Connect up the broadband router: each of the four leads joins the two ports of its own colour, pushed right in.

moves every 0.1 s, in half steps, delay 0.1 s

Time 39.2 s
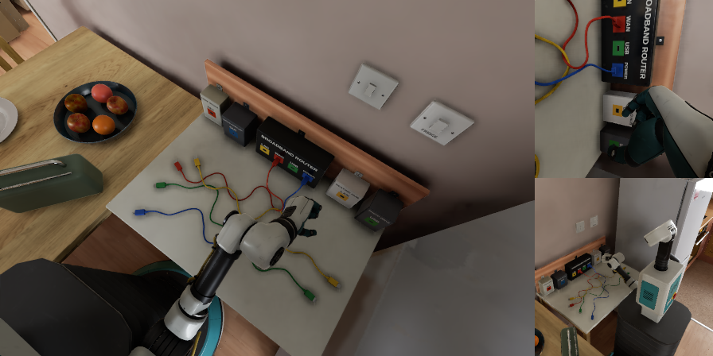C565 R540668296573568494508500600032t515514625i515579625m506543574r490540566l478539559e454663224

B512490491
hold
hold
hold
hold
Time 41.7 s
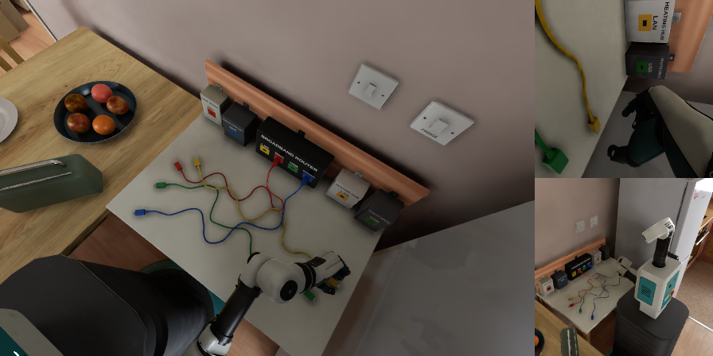C565 R557683260563565457556500583032t515514625i515579625m506543574r490540566l478539559e462667204

R497504501500502500500
hold
hold
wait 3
R500498500
hold
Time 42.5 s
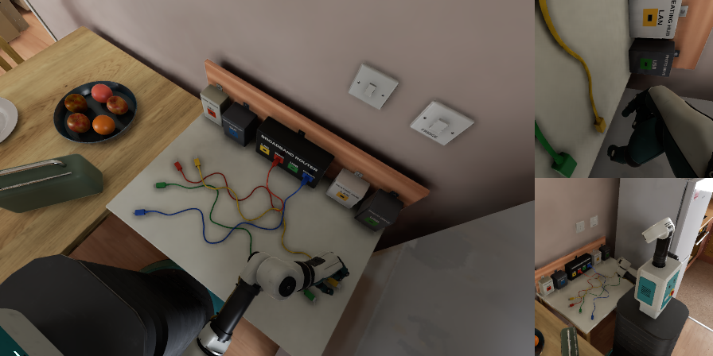C565 R557686260562565456559500581032t515514625i515579625m506543574r490540566l478539559e461667205

hold
hold
R498508499498502499500t500505500i500495500
R498522499
R497532501t500505500i500495500
R499532502t500505500i500495500
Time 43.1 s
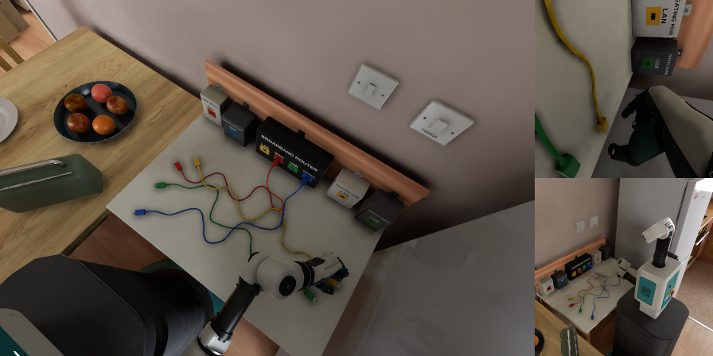C565 R557688259562564455559500581026t515518625i515575625m506543574r490540566l478539559e461667205

R499524502t500505500i500495500
R498514499t500505500i500495500
R498506499t500505500i500495500
Rt500506500i500495500
Rt500506500i500495500
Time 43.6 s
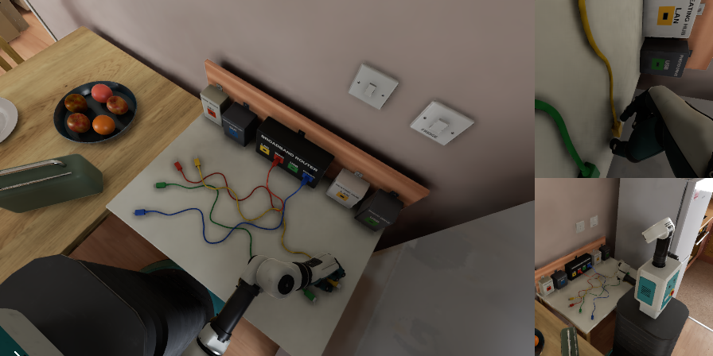C565 R557694259562564454559500581016t515525625i516568626m506543574r490540566l478539559e460667204

Rt500506500i500495500
Rt500505500i500495500
R497496501t500506500i500495500
Rt500506500i500494500
Rt500502499i500498499
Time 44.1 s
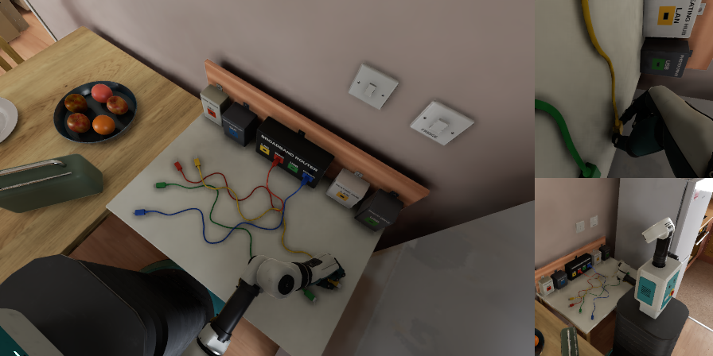C565 R557694259562564455559500581005t515533625i516562626m506543574r490540566l478539559e461667204

Rt500506498i500494498
Rt501511496i502490496m501500497r500500497l501501498
Rt501514495i502487496
Rm500500497r500500497l501501497
Rm500500497r500500497
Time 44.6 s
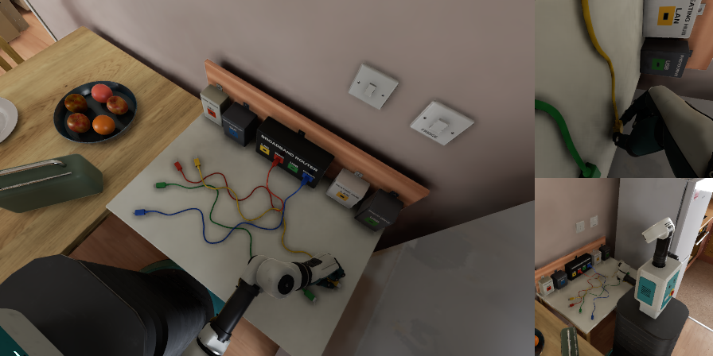C565 R557694260562564455559500581002t515535624i516560625m507543571r490540563l479540557e460667204

R497484501500498500500m500500497l500500498
R495460504500494500500m500500497r500500497l500500498
R495440509500484500500
R492434514500472500500m500500497r500501497l500501498
R490442517500462500500
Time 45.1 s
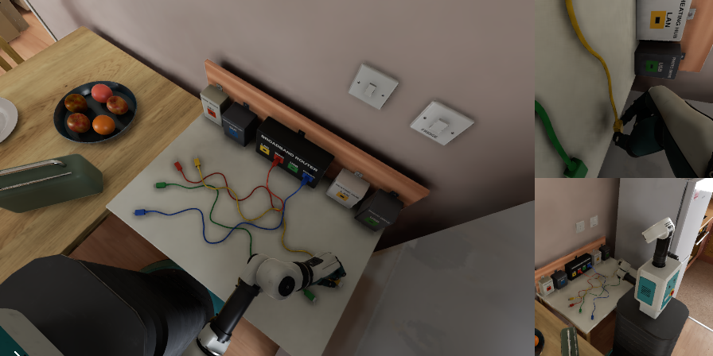C565 R557688260563564457556500583002t515535624i516560626m507544568r490540560l479540554e461667204

R489446524500456500500
R490454529500456500500m500500497r500501498l500501498
R491460536500456500500
R491468539500458500500
R491474543500456500500i502487495m500501499r500501499
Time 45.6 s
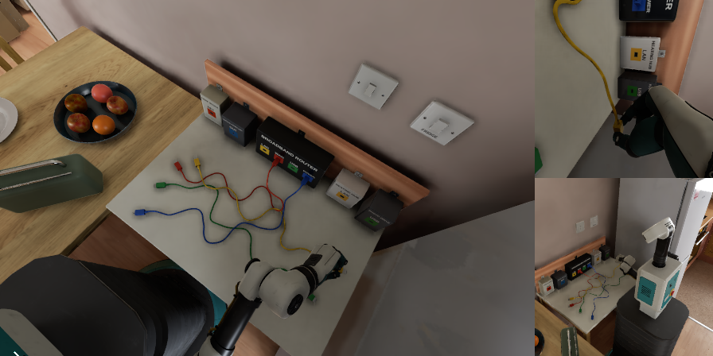C565 R555676268575564483521500598002t515535624i516560626m507544563r490541557l478542551e466666197

R495480545500456500500
R497486549500456500500
R499490550500458500500
R499496553500456500500
R503502555502456501500
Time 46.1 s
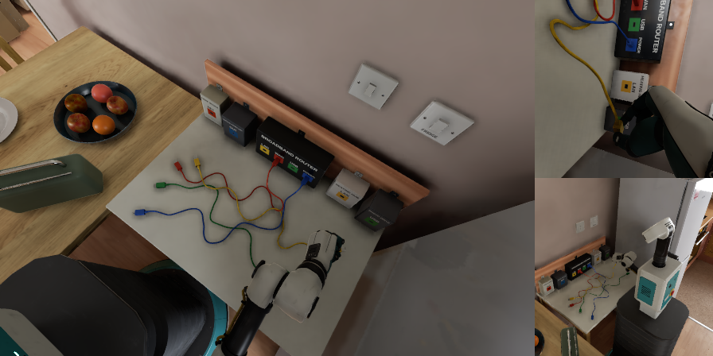C565 R555673281576564510486501599003t515534624i516560625m507545563r490542556l478542551e474663197

R506506554502456501500
R507508555502456501500
R510512554500456500500
R513516554500456500500
R514518552500456500500
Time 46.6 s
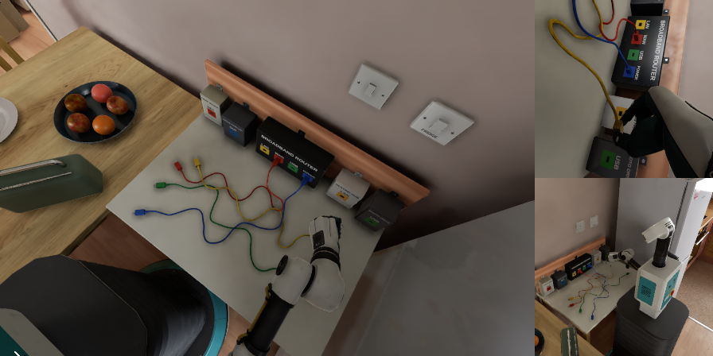C565 R557675295568564536452501588003t515534624i516560625m507545563r490542556l478542551e485658202

R516518548500456500500
R517518547499456502500
R516514540500460500500
R516510532502464501500
R514508527502472501500
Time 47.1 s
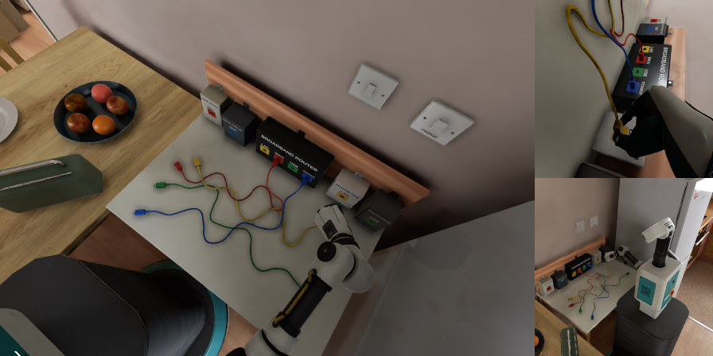C565 R560680306553565555427501568003t515534624i516560625m507545563r490542556l478542551e494650213

R513506526500482500500
R509506521
R502502513
hold
R498496499500500500500
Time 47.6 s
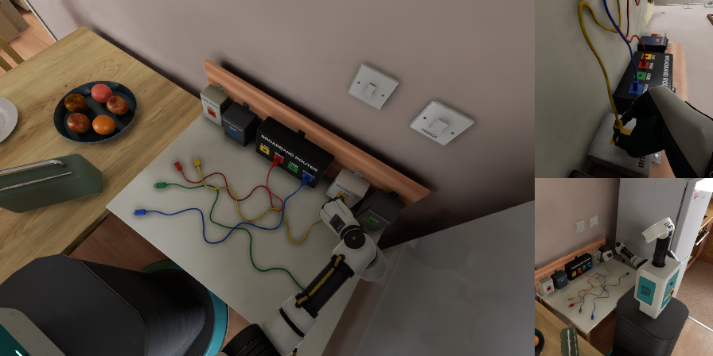C565 R563683312544564562418500558003t515534624i516560625m507545563r490542556l478542551e499643223

hold
R498496499
hold
hold
R496496502
R498496508
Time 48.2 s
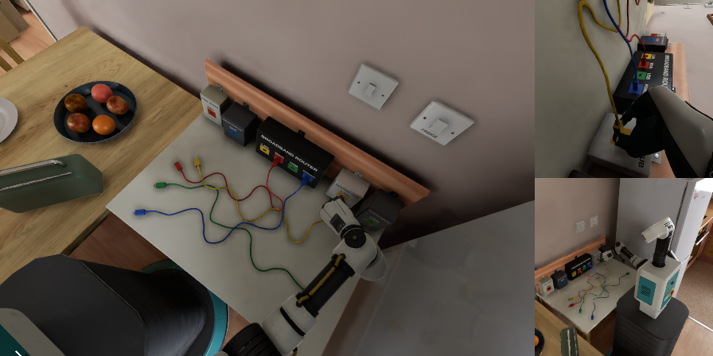C565 R563683312544564562418500558003t515534624i516560625m507545563r490542556l478542551e499643223

R500496512502500501500
R505496512
R506496510
R504496509
R504494509
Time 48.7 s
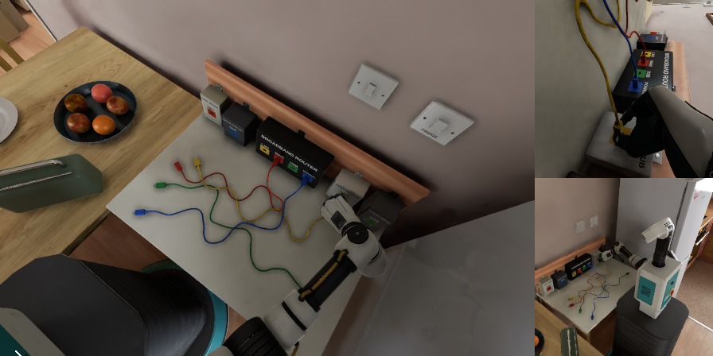C565 R565683314544564563418499558003t515534624i516560625m507545563r490542556l478542551e500640227

R507496508
R508494509
R507496511
R497496498
hold
